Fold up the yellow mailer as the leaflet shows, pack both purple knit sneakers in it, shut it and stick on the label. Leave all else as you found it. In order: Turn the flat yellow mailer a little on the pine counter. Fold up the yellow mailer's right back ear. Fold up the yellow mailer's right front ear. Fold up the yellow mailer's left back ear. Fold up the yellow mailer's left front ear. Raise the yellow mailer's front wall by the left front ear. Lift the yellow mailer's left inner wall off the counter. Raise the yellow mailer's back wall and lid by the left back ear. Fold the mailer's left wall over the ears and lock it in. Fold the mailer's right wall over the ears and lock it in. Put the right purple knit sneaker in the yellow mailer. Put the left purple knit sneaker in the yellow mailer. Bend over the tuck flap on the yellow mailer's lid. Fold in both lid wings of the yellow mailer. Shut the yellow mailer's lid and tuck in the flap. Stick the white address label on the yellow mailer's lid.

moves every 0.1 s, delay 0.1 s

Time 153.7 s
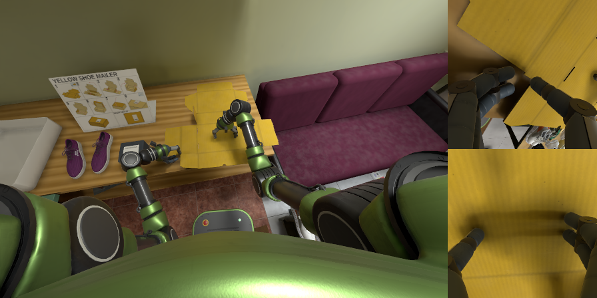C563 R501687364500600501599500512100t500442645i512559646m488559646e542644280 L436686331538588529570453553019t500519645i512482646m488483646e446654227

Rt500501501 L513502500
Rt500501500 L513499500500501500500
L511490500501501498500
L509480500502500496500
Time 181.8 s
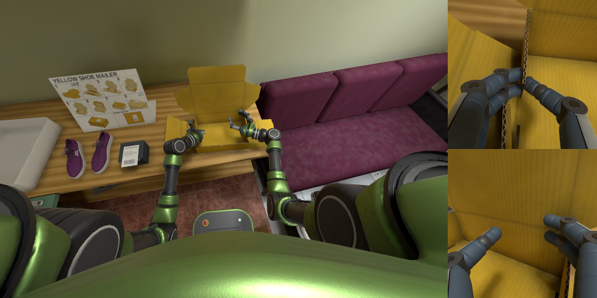C563 R515666382444502583583497556053t500465645i512534646m488535647e555652257 L460677365492564577599500511000t500508644i512494646m488494647e443654231

hold
hold
L501501499
hold
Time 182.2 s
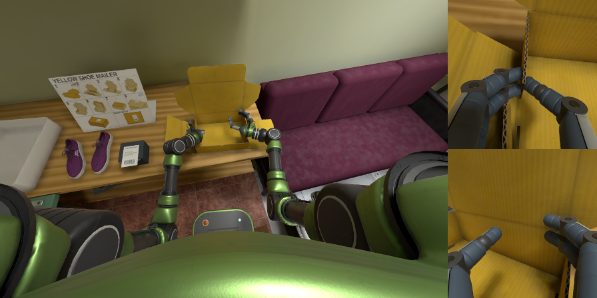C563 R515666382444502583583496556053t500465645i512534646m488535647e555652257 L460676365492563577599500511000t500508644i512494646m488494647e443654231

Rm500500499 Lt500489495i500509496m500513493
Lt500499500i500501500m500501500
Lt500501500i500499500m500499500
Lt500502500i500497500m500497500
Rm500500501 Lt500503499i500497499m500497499
Lt500507500i500492500m500491500
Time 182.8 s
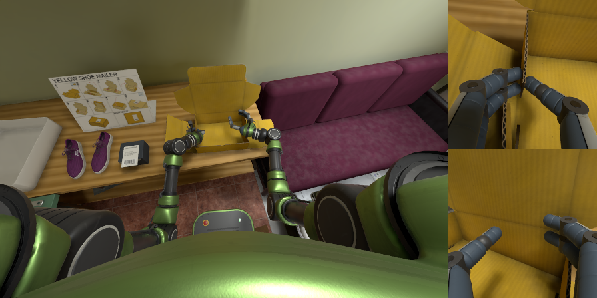C563 R515666382444502583583496556053t500465645i512534646m488535646e555652257 L460676364492564577599500511002t500511645i512491646m488491647e443654231

Lt500516501i500484501m500484500
Rm500499500 Li500485501m500485500
hold
Lt500504500i500495500
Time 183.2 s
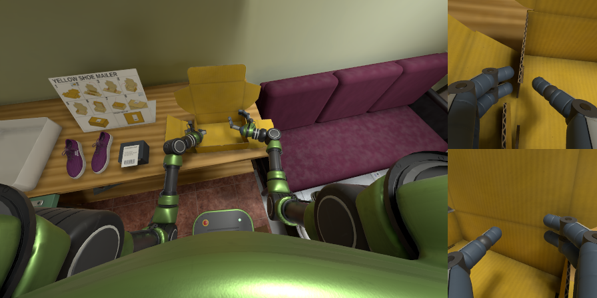C563 R515666382444502583583496556052t500465645i512534646m488534647e555652257 L460676364492564577599500511031t500525645i512477647m488477647e443654231

hold
hold
L501497497498500500500
L502487492497500500500
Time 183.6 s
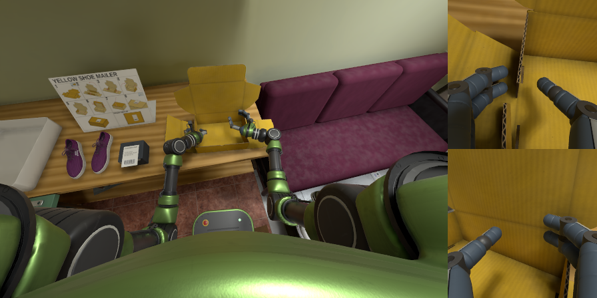C563 R515666382444502583583496556052t500465645i512534646m488534647e555652257 L460676364492564576599500511036t500527645i512474647m488474647e443654231

L500475487496500499500
L496465485495500497500
L487462487491498494500
L474466492485497489500
